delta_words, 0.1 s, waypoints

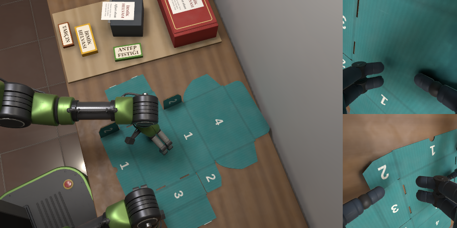R -78 1138 147, -13 89 45, -25 -46 85, 44, tips 0 -30 130, 12 31 131, -12 31 131. L -39 1193 343, 34 88 -34, -61 48 63, 42, tips 0 29 127, 12 -30 131, -12 -30 131. Base. Camera 1208, 0 94 35, 100 0 0

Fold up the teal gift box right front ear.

R right 10 down 30 near 30 cw 1 close 1t500500499i500500500m500500500 L left 2 down 16 tipnear 1 tipright 1 open 20t500525507i500500499m500500499 B500500500
